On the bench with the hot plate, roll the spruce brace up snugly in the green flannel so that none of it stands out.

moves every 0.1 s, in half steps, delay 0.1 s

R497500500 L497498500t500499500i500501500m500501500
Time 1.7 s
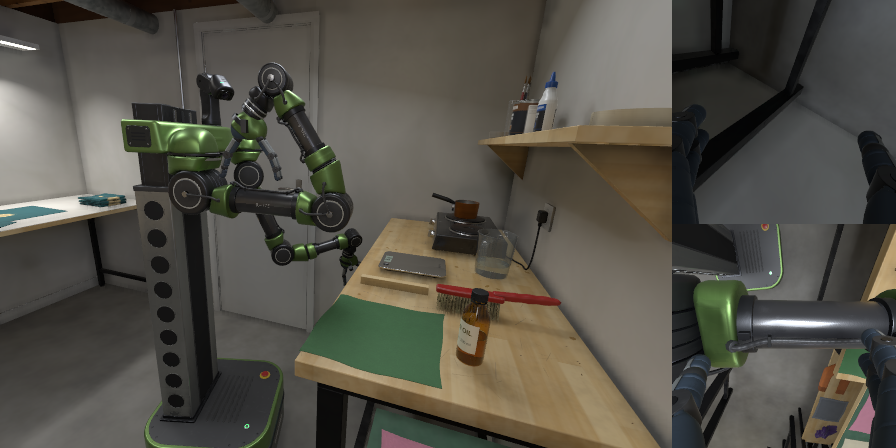C515 R444524455500600500600500497126t500425646i512574647m488574647e498545448 L534670613546588515411545507126t500575645i512426647m488426647e441626581

L484488494505510494500t500491500i500509500m500509500
L459474487511526485500t500488500i500512500m500512500
L443448467519550482500t500489500i500511500m500511500
L438420443527570483500t500489500i500511500m500511500
L453400418533582492500t500489500i500511500m500511500
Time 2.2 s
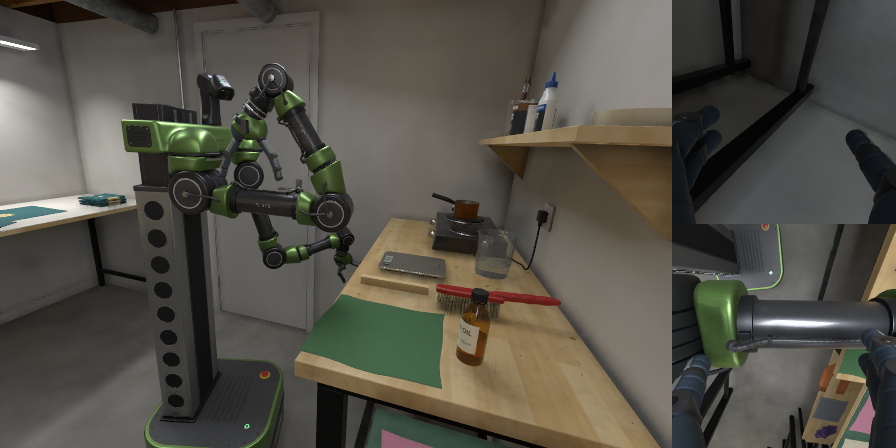C515 R444524455500600500600500497126t500425646i512574647m488574647e498545448 L528664610555583512418550527108t500563646i512438647m488438647e432629579

L471392403536586499500t500489500i500511500m500511500
L488390396539586504500t500489500i500511500m500511500
L496390393541586503500t500489500i500511500m500511500
L499402403538578503500t500489500i500511500m500511500
L498420421530562501500t500489500i500511500m500511500
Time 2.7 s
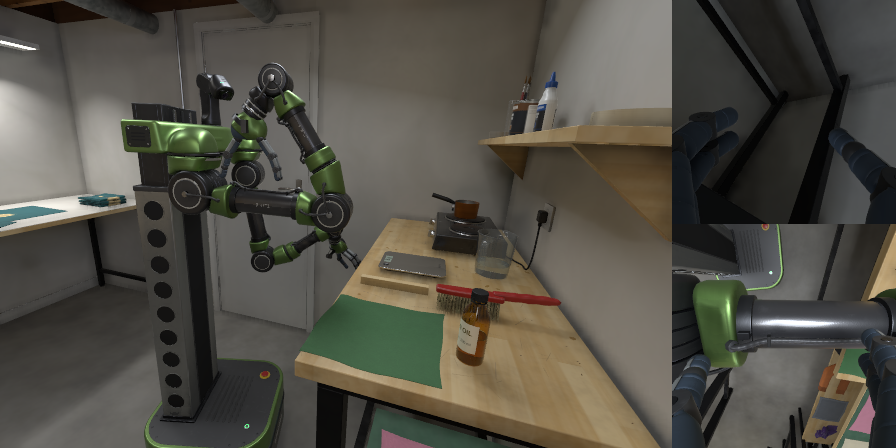C515 R444524455500600500600500497126t500425646i512574647m488574647e498545448 L523643591558581499449537578079t500549646i512452647m488452647e423631573

L501446448520540501500t500489500i500511500m500511500
L501472473510522500500t500495499i500504499m500504499
Lt500484497i500513498m500513498
Lt500496499i500503499m500503499
Lt500485497i500512498m500512498
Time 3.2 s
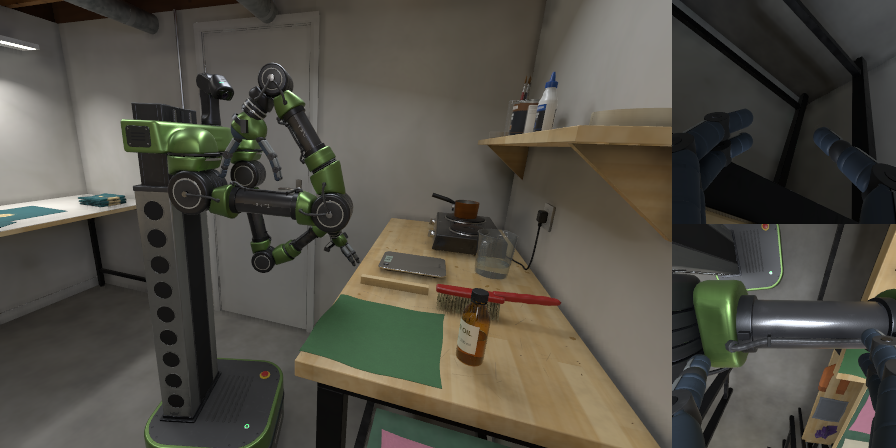C515 R444524455500600500600500497126t500425646i512574647m488574647e498545448 L523632580556582494476524594046t500531645i512468646m488468646e425630572

Lt500505501i500498501m500498501
Li500497501m500497501
hold
R498496501 L498496501t500504501
R498488501e500490500 L498488501e502488499
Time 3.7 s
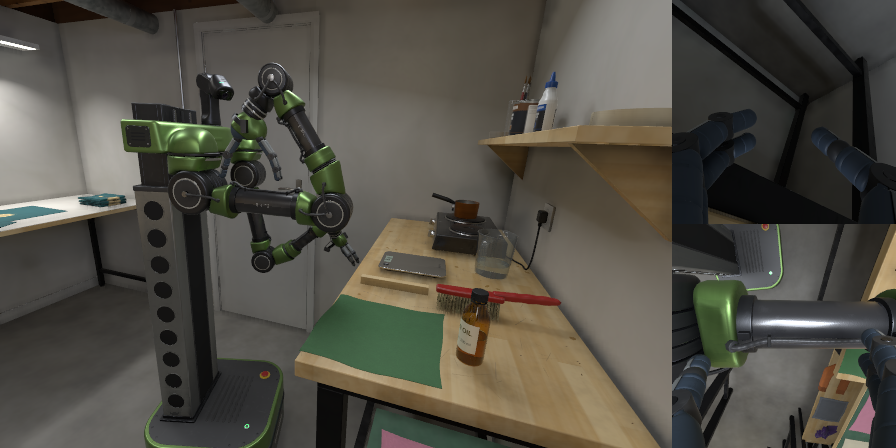C515 R444524455500600500600500497126t500425646i512574647m488574647e498545448 L523632580556582494476524594048t500533645i512468646m488468646e425630572

R498476501e500478500 L498476501e502476499
R497462500e500466500 L497462500e500462500
R496452501e500454500 L497452500e503454500
R496440501e500444500 L497440500e507448500
R497436500e501440502 L500436500e509446499
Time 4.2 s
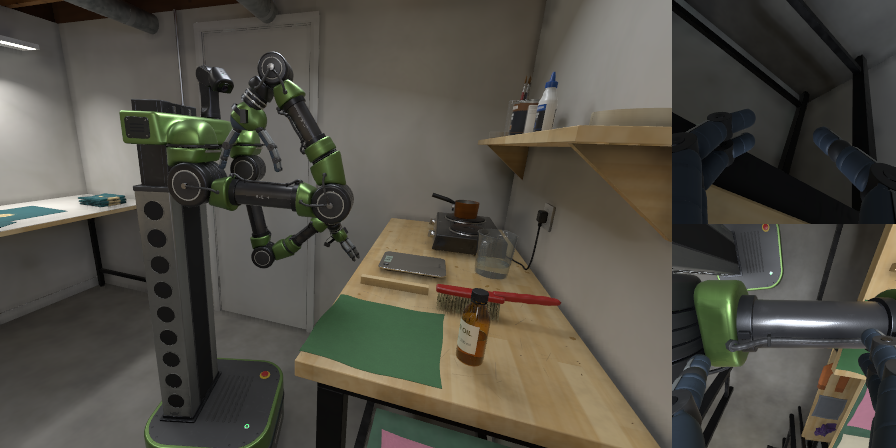C515 R444517455500600500600500497126t500425646i512574647m488574647e498539448 L523625580556582494475524594050t500534646i512467646m488467646e425625572

R498440501e500444500 L500440500e507446500
R498446501e500450500 L500444500e504448499
R498448501e500452500 L498446501e503448500
R497446500e500450500 L497446500e503448500
R496448501e500452500 L497448500e500448500
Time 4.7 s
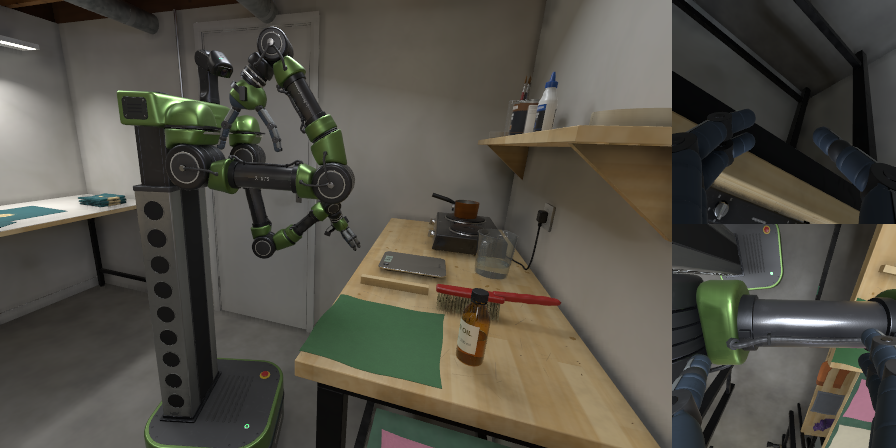C515 R444504455500600500600500497126t500425646i512574647m488574647e498526448 L523613580556582494475524594050t500534646i512467646m488467646e426614571

R496448501e500452500 L497448500e500448500
R497450502e500454500 L498450501e500448500
R498450501e500452500 L498448501e500448500
R498448501e500452500 L498448501e502448499
R497448500e500450500 L498446501e503448500
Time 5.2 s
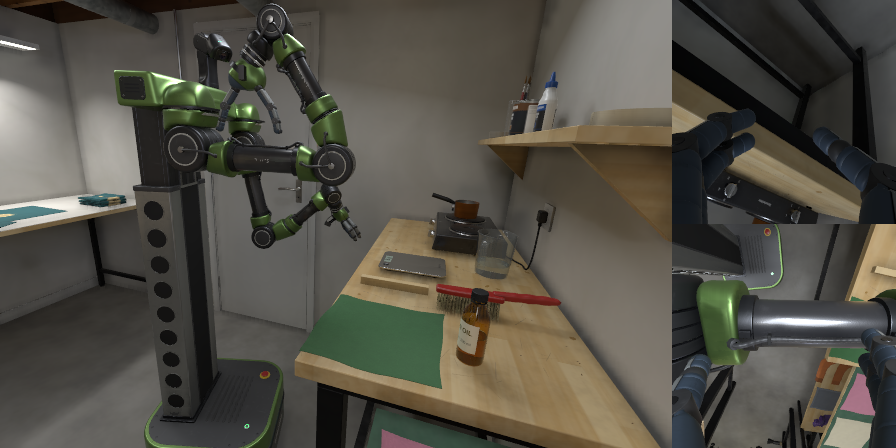C515 R444494455500600500600500497126t500425646i512574647m488574647e498515448 L523603580556582494475524594050t500534646i512467646m488467646e426602571

R497448500e500452500 L498448501e502448499
R496448501e500450500 L498446501e503448500
R496448501e501452502 L497448500e502448499
R497450502e501454502 L497450500e500448500
R498448501e501452502 L497448500e500448500
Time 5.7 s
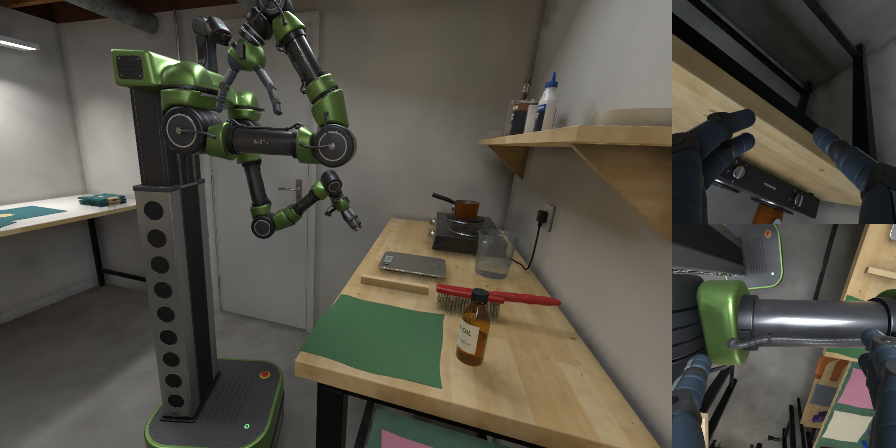C515 R444482455500600500600500497126t500426646i512574647m488574647e498504448 L523590580556582494475524594050t500534646i512467646m488467646e426591571

R498450501e500454500 L498450501e500448500
R497456500e500460500 L498456501e497448500
R496468501e500472500 L498468501e496458501
Le496474501
hold
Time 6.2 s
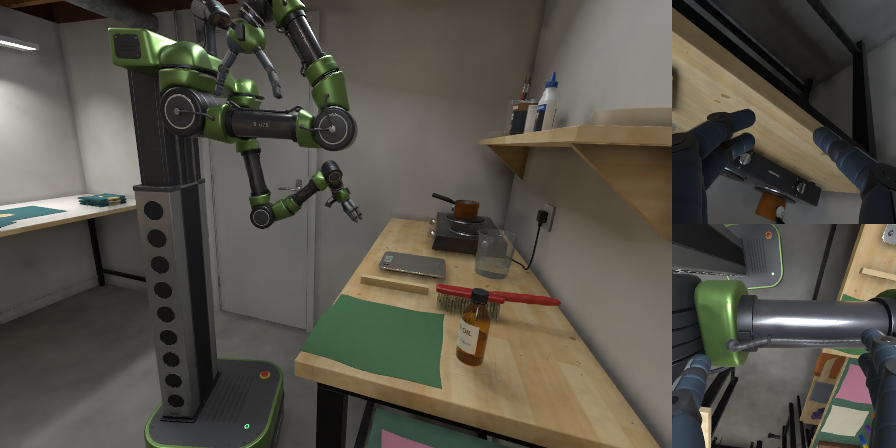C515 R444473455500600500600500497126t500425646i512574647m488574647e498494448 L523581580556582494475524594050t500534646i512467646m488467646e425580572

hold
hold
B500498499
L497496500 B500490493
B499478485
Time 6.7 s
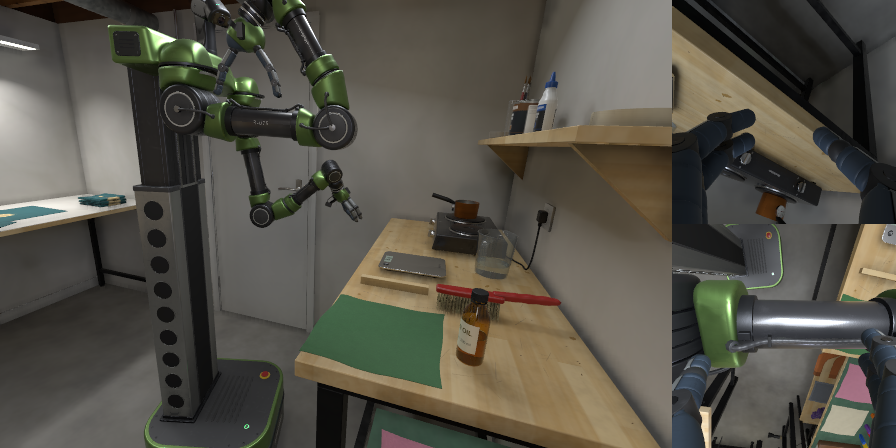C515 R444472454500600500600500497126t500425646i512574647m488574647e498494448 L524581579556582493476524594050t500534646i512467646m488467646e425579571

B498466476
B497455468
B496447462
B495442459
R496498501 B495440458
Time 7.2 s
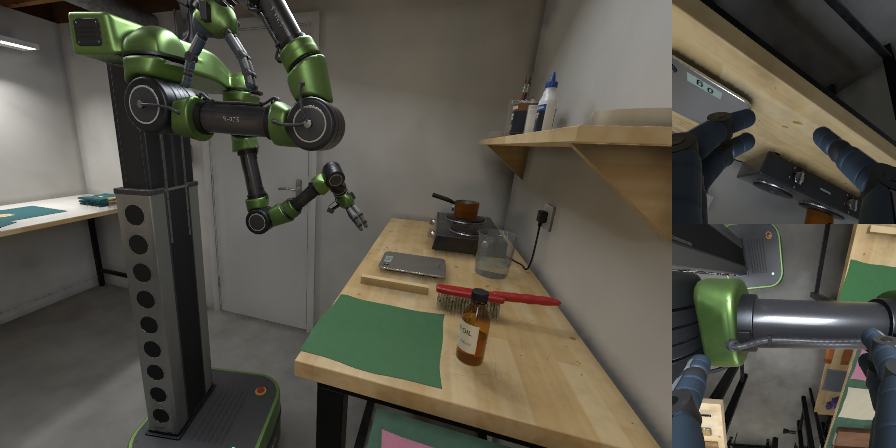C515 R433473425500600500599500485126t500425646i512574647m488574647e488494417 L527581540555582487486524596050t500534646i512467646m488467646e427579548

B495441458
B496444460
B496450464
B497459471
B498470478
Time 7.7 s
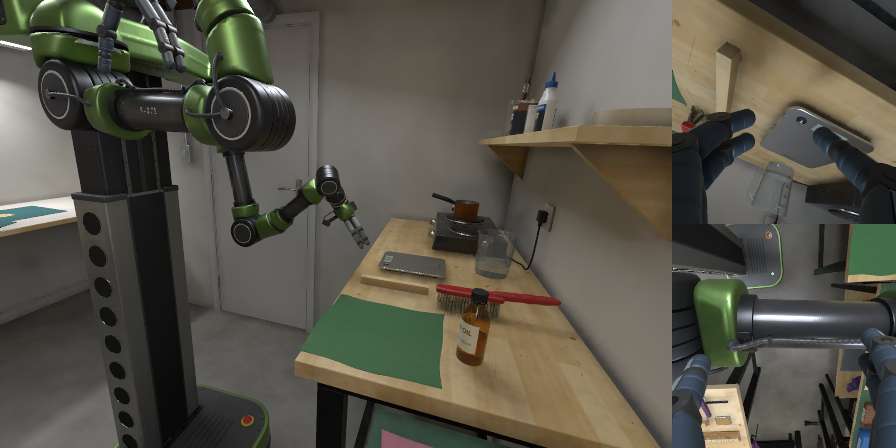C515 R414473389500600500596500471126t500425646i512574647m488574647e467493373 L523581489553582480501524597050t500534646i512467646m488467646e427579510

B499482487
hold
hold
hold
hold
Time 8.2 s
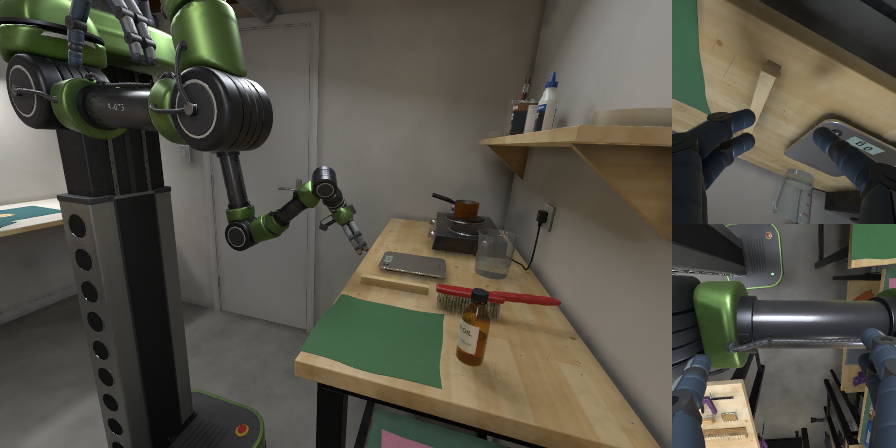C515 R410472383500600500595500468126t500426646i512574647m488574647e461493362 L522581480552582478504524597050t500534646i512467646m488467646e425579500

hold
hold
hold
hold
hold
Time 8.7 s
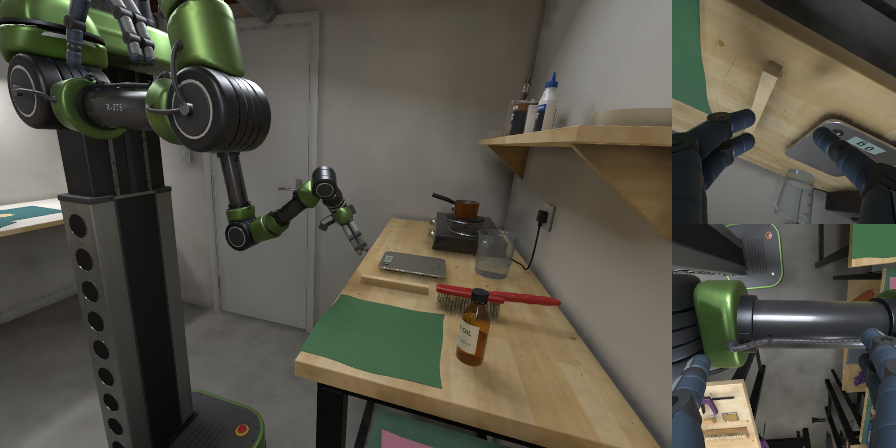C515 R409472382500600500595500468126t500425646i512574647m488574647e460493361 L522581478552582478504524597050t500534646i512467646m488467646e425579500

hold
hold
hold
R508488506514506514500t500501500i500499500m500499500 L497498498502502501500
R522478515532512530500t500510500i500490500m500490500 L495498496
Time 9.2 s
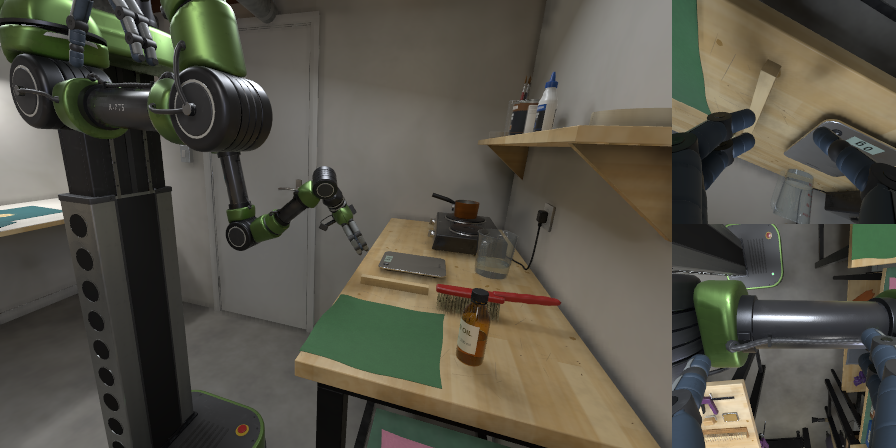C515 R410472383500600500595500468126t500425646i512574647m488574647e460493361 L522581479552582478504524597050t500534646i512467646m488467646e425579500

R545470523551522548500t500512500i500488500m500488500 L498498496504504501500
R566472526562528557500t500511500i500489500m500489500 L499500494504506501500
R585480524568536559500t500510499i500490499m500490499 L502502494506506502500
R597494526571540556500t500511500i500489500m500489500 L502502491505506504500
R607512529573546550500t500511500i500489500m500489500 L501500493505506504500
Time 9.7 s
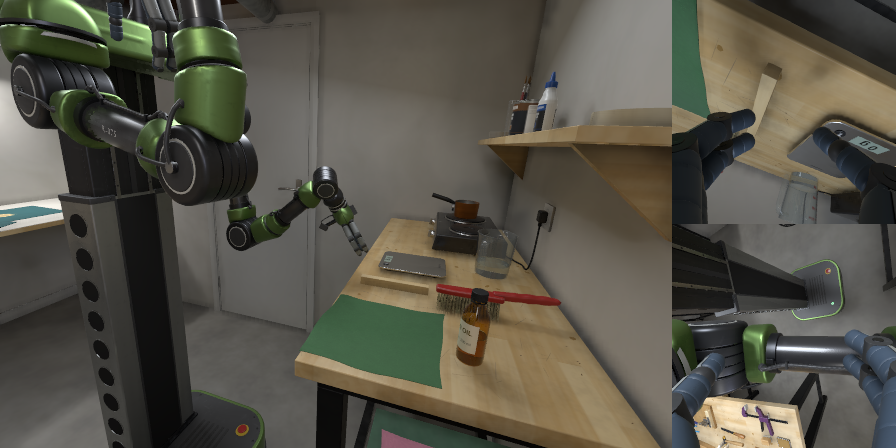C515 R422467388468585542579548462100t500440646i512558647m488558647e455511358 L522581478550584478507521598050t500534646i512467646m488467646e426579500

R615530532572552544500t500511500i500488500m500488500 L501500493505506504500
R619550540571560539500t500511500i500489500m500489500 L502500494506506502500
R618564547569566532500t500511500i500489500m500489500 L502502494506506502500
R615576558565572524500t500511500i500488500m500488500 L502502494506506502500
R609580565562578515500t500507500i500494500m500494500 L502502494505506504500
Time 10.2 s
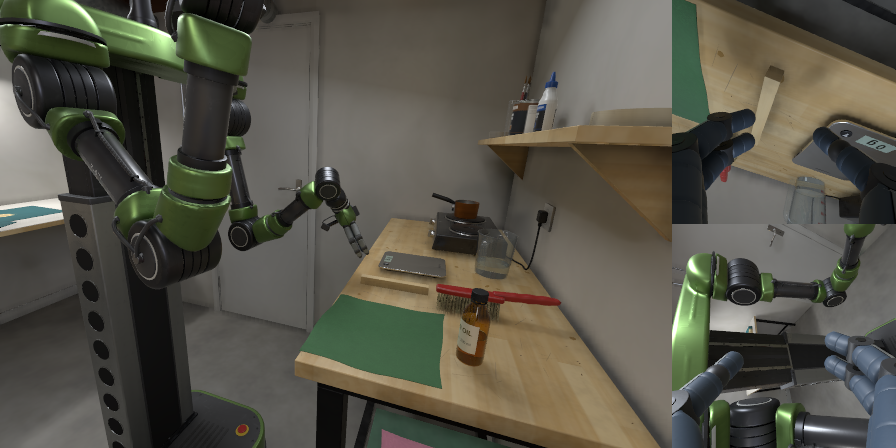C515 R447474397476539589543586474068t500457646i512542647m488542647e439542361 L523582476547586480511517598050t500534646i512467646m488467646e428578498

R600578574559582509500t500509499i500493499m500493499 L502502494505506504500
R590568576557586502500t500503500i500497500m500497500 L502502494505506504500
R581554572554586499500t500508499i500494499m500494499 L502502494506506502500
R577542561551588500500t500520495i500484497m500484497 L502502494504506501500
R580536540550588504500t500506499i500496500m500496500 L502502494503506502500
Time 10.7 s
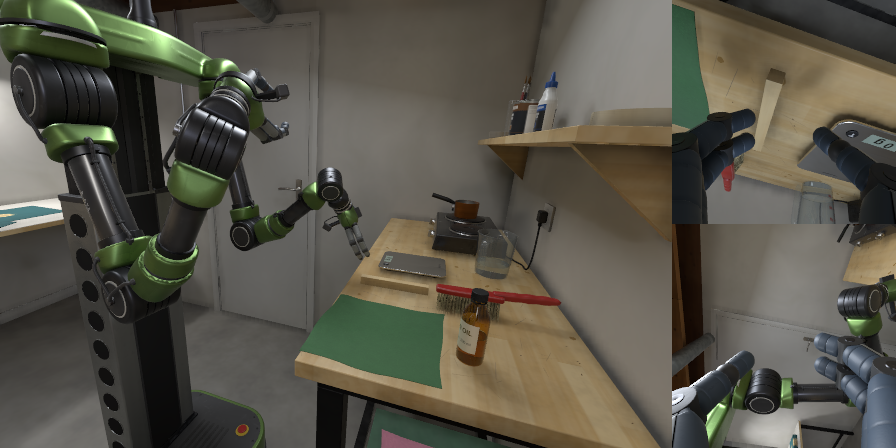C515 R470488413533496594528596494049t500467645i512533646m488533646e411571382 L524582474544588481515513598050t500534646i512467646m488467646e430578497

R584538520550586511500t500496501i500502501m500502501 L502502494505506504500
R591550498547584522500 L503502492505504504500
R597568480544582532500 L502502491506504502500
R598590470538576543500 L502502491506506502500
R590602467533566549500 L502502494506506502500
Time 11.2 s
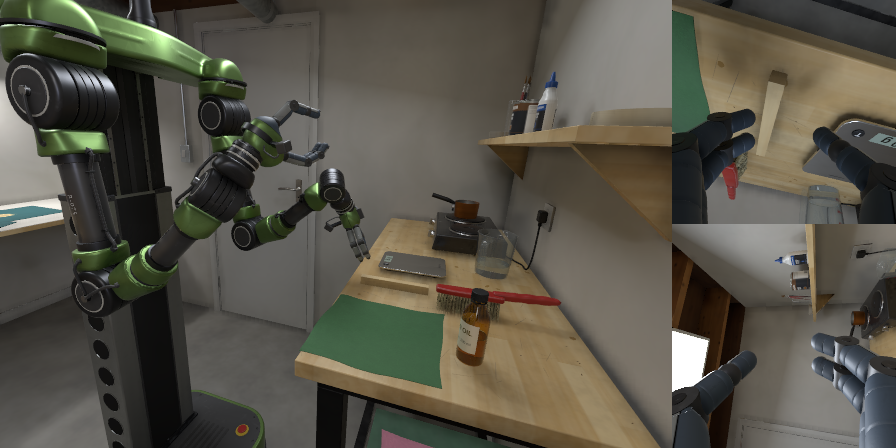C515 R492499413583479552517598514048t500467646i512532647m488532647e383580399 L524583473541589483518510598050t500534646i512467646m488467646e432577496

R567588474522548543500t500499500 L501500496503504502500
R541566484514532531500 L501500496
R523546490508522522500 L500500497502502501500
R518538494506516518500 L498500499502502501500
R518538494506514518500 L498498499502502501500
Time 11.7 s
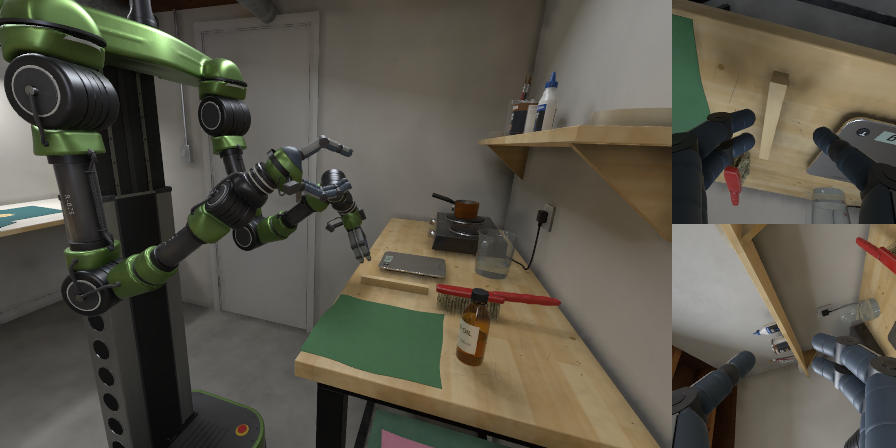C515 R504516407597497523497597525049t500466646i512532647m488532647e376580401 L525584472540590484521508597050t500534646i512467646m488467646e433577495

R518538494504512518500 L498498499502502501500
R519542492505514522500 L500500497502502501500
R526572490507520536500 L501500496503504502500
R533608488508526555500 L502502494504504501500
R530636488507530569500 L501502493506506502500
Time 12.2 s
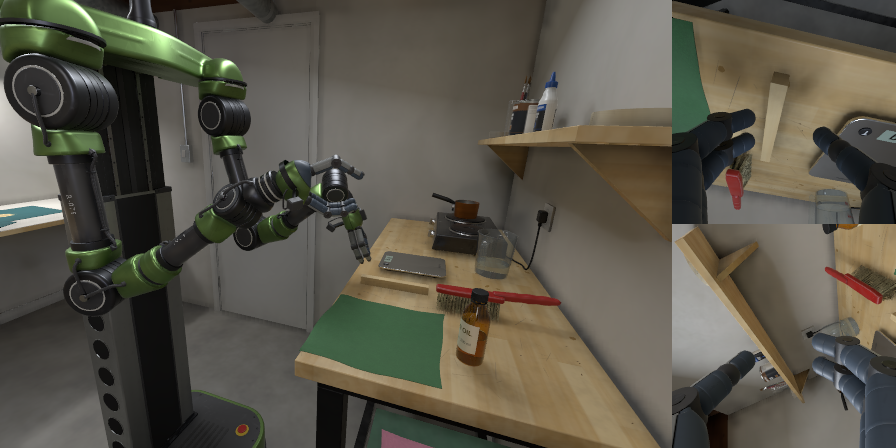C515 R509527405598515511482593531049t500466646i512532647m488532647e377580401 L525584471538591485523507597050t500534646i512467646m488467646e433577495

R519648492505528578500 L501502493506506502500
R502652497504522585500 L502500494505506504500
R488650499503518589500 L502500494505506504500
R468642498501510595500 L502502494505506504500
R451630497500504600500 L502502491506506502500
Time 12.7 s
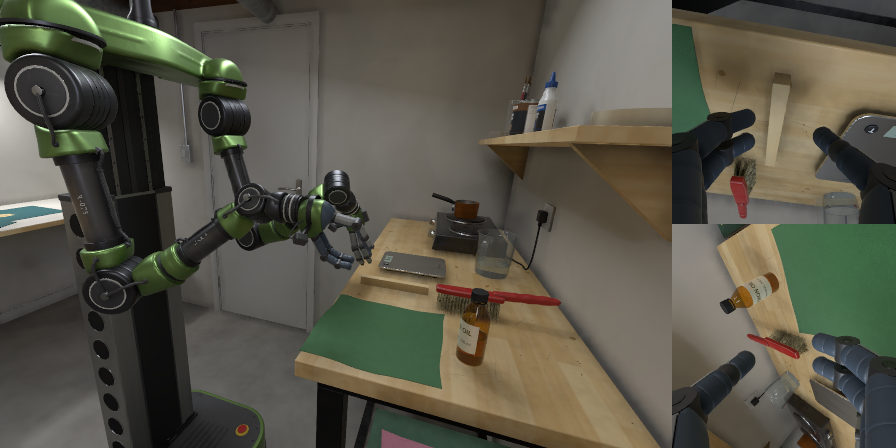C515 R512561403573568496439568541049t500466646i512532647m488532647e385580402 L526584470535593487527503596050t500534646i512467646m488467646e435576494

R433612491502496601500 L502502491506506502500
R425594482503492599500 L502500491506506502500
R427568476504490585500 L501500493
R440542476504490567500 L499500494503502502500
R460522483503492541500 L500500497502502501500
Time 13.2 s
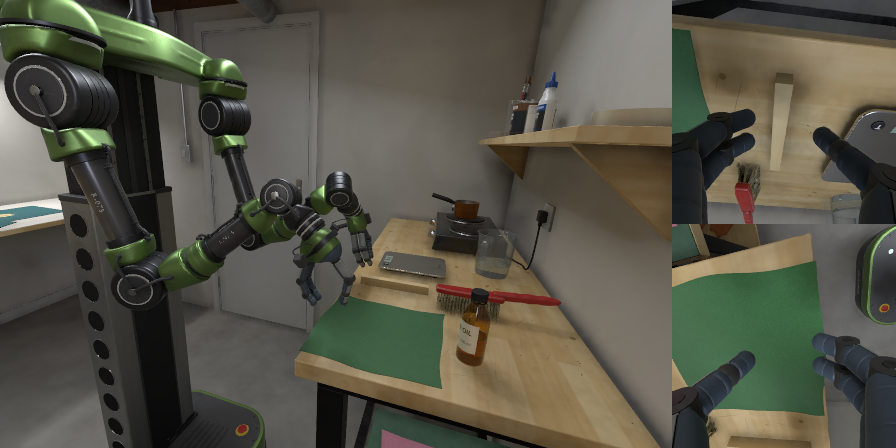C515 R497584400513599499409512539049t500466646i512532647m488532647e400577403 L527585468533594489531500595050t500534646i512467646m488467646e436576492

hold
L497498500
hold
hold
R498498499
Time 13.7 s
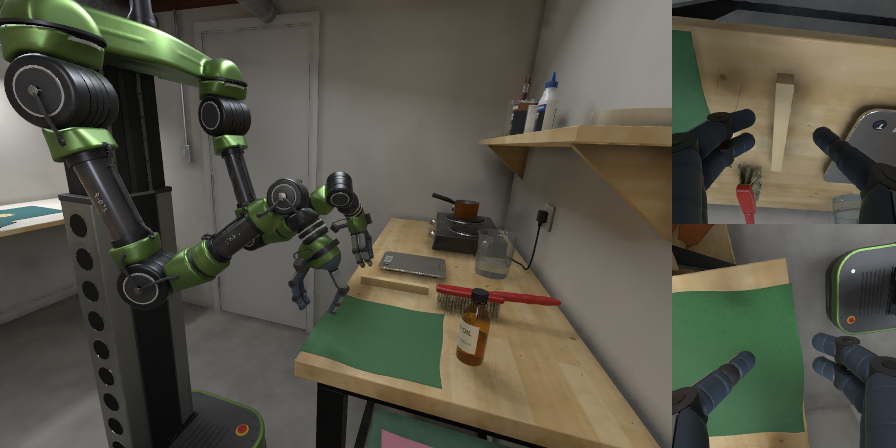C515 R493586398500600500407500536049t500466646i512532647m488532647e404576402 L527585468533594489531500595050t500534646i512467646m488467646e437576492

hold
hold
L496498502
R497498500
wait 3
L507510495t500499500i500501500m500501500
L515524491t500494499i500504500m500504500
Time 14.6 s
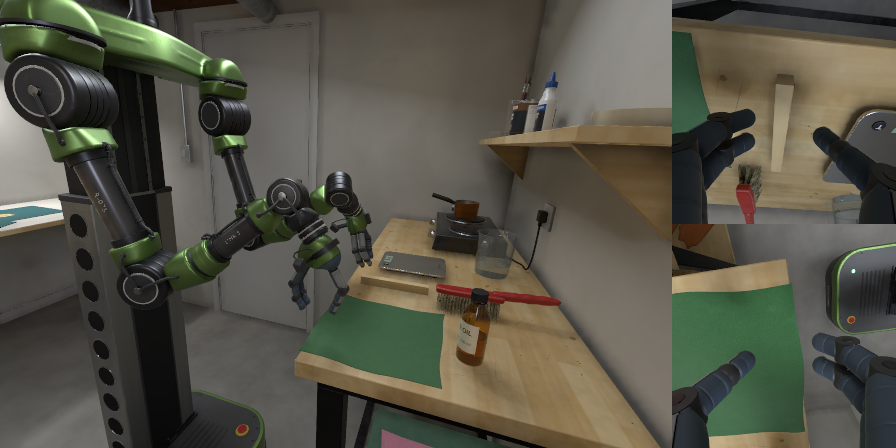C515 R493585398500600500407500536049t500466646i512532647m488532647e404576402 L526585468533594489531500595050t500534646i512467646m488467646e436576492

L521538489t500497500i500503500m500503500
L523546490t500495499i500503499m500503499
L522550492t500490498i500509499m500509499
L519550492t500497500i500502500m500502500
L515544494t500492498i500507499m500507499
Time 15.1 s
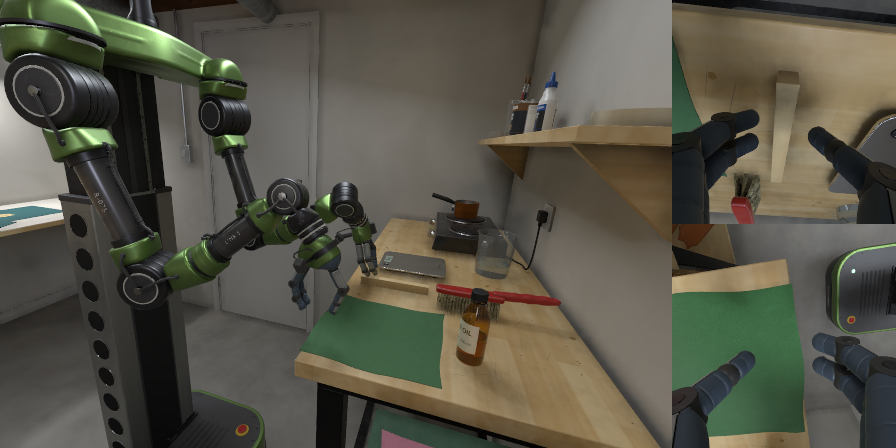C515 R493585398500600500407500536049t500466646i512532647m488532647e404576402 L531593466532594489531500595039t500528645i512472646m488472646e437575492

L511534496t500504502i500498501m500498501
Lt500504501
L500508500
hold
Lt500496500i500504500m500504500
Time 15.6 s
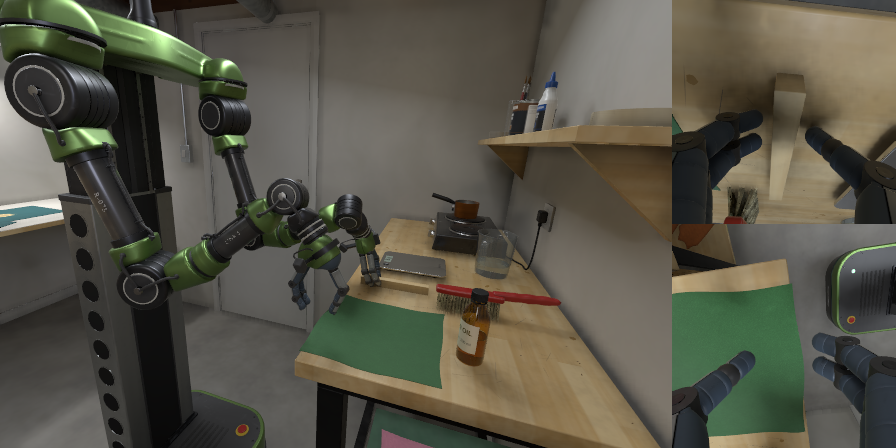C515 R493585398500600500407500536049t500466646i512532647m488532647e404576402 L534600465532594489531500595038t500528645i512473647m488473647e437576492

Lt500488500i500512500m500512500
Li500512500m500512500
Lt500488500i500512500m500512500
Lt500496499i500504499m500504499
Lt500491496i500507497m500507497
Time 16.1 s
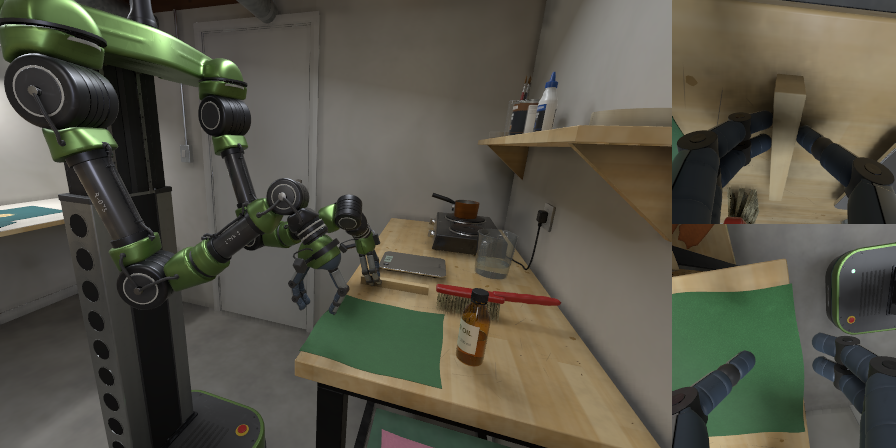C515 R493585398500600500407500536049t500466646i512532647m488532647e404576402 L533600465533594489531500595017t500518646i512483647m488483647e437576492

Lt500485493i500511495m500511495
Lt500484493i500512495m500512495
Li500513495m500513495
hold
hold
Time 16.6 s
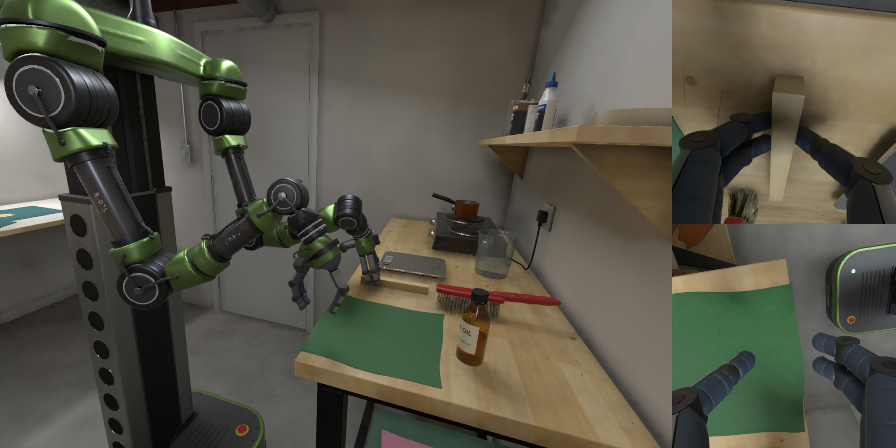C515 R493585398500600500407500536049t500466646i512532647m488532647e404576402 L533600465532594489531500595014t500516644i512484646m488484646e437576492

L497478495500504500500
L496460486500512500500
L491446470500532500500
L486448453500554500500
L481454437500568500500
L480462425498574499500
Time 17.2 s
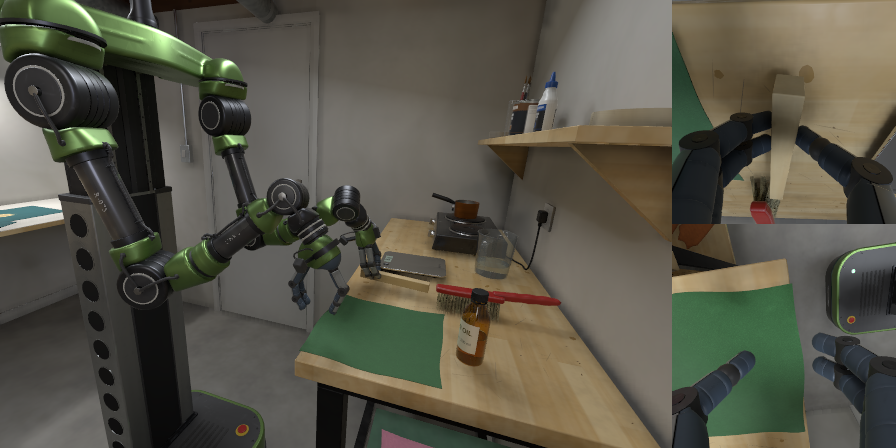C515 R493585398500600500407500536049t500466646i512532647m488532647e404576402 L533594462531594486542500591014t500516644i512484646m488484646e438575491

L477472416498574499500
L477480410498576499500
L477488410498576499500
L477494413498576499500
L479500420498574499500
